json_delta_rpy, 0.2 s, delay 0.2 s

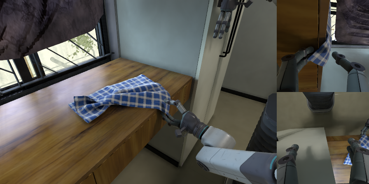R 490 22 1088, 0 0 -100, 0 100 0, 126, tips 0 -75 146, 12 74 147, -12 74 147. L 561 379 833, 98 -17 9, -9 2 100, 48, tips 0 33 146, 12 -32 147, -12 -32 147. Camera 310 869 1250, 54 -66 -53, -78 -62 -2

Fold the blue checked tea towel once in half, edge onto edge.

{"left": {"position": {"x": -0.3, "y": 0.1, "z": 1.0}, "rotation": {"roll": 0.3, "pitch": 1.0, "yaw": 0.0}, "grip": 0.25, "thumb": {"thumb_x": 0.0, "thumb_y": -3.8, "thumb_z": 0.0}, "index": {"index_x": 0.0, "index_y": 3.5, "index_z": 0.0}, "middle": {"middle_x": 0.0, "middle_y": 2.7, "middle_z": 0.0}}}
